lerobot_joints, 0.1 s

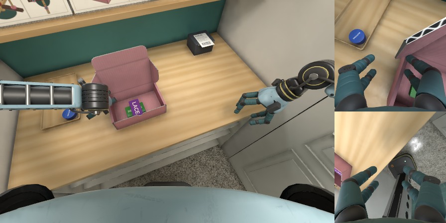R joints 44 87 -56 119 -79 68 -33, 386 -292 116, 3 37 -93, -49 -81 -34, 54, tips 19 -35 131, 19 35 131, -19 35 131, -19 -35 131. L joints 95 56 -122 127 -136 84 35, 444 274 83, 42 38 -82, 68 -73 1, 64, tips 19 40 131, 19 -40 131, -19 -40 131, -19 41 132. Torso joints 761. Base. Head 0 60. Camera 120 -1 584, 50 0 -86, 0 -100 0
{"right_j1.pos": 44.1, "right_j2.pos": 87.1, "right_j3.pos": -55.6, "right_j4.pos": 119.4, "right_j5.pos": -79.3, "right_j6.pos": 68.3, "right_j7.pos": -33.1, "right_grip.pos": 48, "right_thumb_x.pos": 18.7, "right_thumb_y.pos": -35.1, "right_thumb_z.pos": 130.8, "right_index_x.pos": 18.6, "right_index_y.pos": 34.8, "right_index_z.pos": 130.7, "right_middle_x.pos": -18.6, "right_middle_y.pos": 34.8, "right_middle_z.pos": 130.8, "right_ring_x.pos": -18.6, "right_ring_y.pos": -34.9, "right_ring_z.pos": 130.8, "left_j1.pos": 95.5, "left_j2.pos": 55.9, "left_j3.pos": -121.6, "left_j4.pos": 127.4, "left_j5.pos": -135.7, "left_j6.pos": 84.4, "left_j7.pos": 34.9, "left_grip.pos": 57, "left_thumb_x.pos": 18.5, "left_thumb_y.pos": 40.1, "left_thumb_z.pos": 130.8, "left_index_x.pos": 18.6, "left_index_y.pos": -40.2, "left_index_z.pos": 131.1, "left_middle_x.pos": -18.6, "left_middle_y.pos": -40.1, "left_middle_z.pos": 130.9, "left_ring_x.pos": -18.6, "left_ring_y.pos": 40.6, "left_ring_z.pos": 131.5, "t1.pos": 760.7, "forward.pos": 0.0, "left.pos": 0.0, "turn_left.pos": 0.0, "pan.pos": -0.1, "tilt.pos": 59.6}

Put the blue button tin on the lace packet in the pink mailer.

{"right_j1.pos": 44.1, "right_j2.pos": 87.0, "right_j3.pos": -55.6, "right_j4.pos": 119.4, "right_j5.pos": -79.4, "right_j6.pos": 68.4, "right_j7.pos": -33.1, "right_grip.pos": 48, "right_thumb_x.pos": 18.1, "right_thumb_y.pos": -35.3, "right_thumb_z.pos": 131.1, "right_index_x.pos": 18.6, "right_index_y.pos": 35.4, "right_index_z.pos": 130.6, "right_middle_x.pos": -18.6, "right_middle_y.pos": 34.9, "right_middle_z.pos": 130.8, "right_ring_x.pos": -18.6, "right_ring_y.pos": -35.2, "right_ring_z.pos": 130.9, "left_j1.pos": 96.1, "left_j2.pos": 65.0, "left_j3.pos": -122.7, "left_j4.pos": 124.8, "left_j5.pos": -136.4, "left_j6.pos": 81.3, "left_j7.pos": 30.4, "left_grip.pos": 58, "left_thumb_x.pos": 18.5, "left_thumb_y.pos": 39.6, "left_thumb_z.pos": 130.3, "left_index_x.pos": 18.6, "left_index_y.pos": -40.6, "left_index_z.pos": 131.1, "left_middle_x.pos": -18.6, "left_middle_y.pos": -40.4, "left_middle_z.pos": 130.9, "left_ring_x.pos": -18.6, "left_ring_y.pos": 40.7, "left_ring_z.pos": 131.5, "t1.pos": 760.7, "forward.pos": 0.0, "left.pos": 0.0, "turn_left.pos": 0.0, "pan.pos": -0.1, "tilt.pos": 59.6}
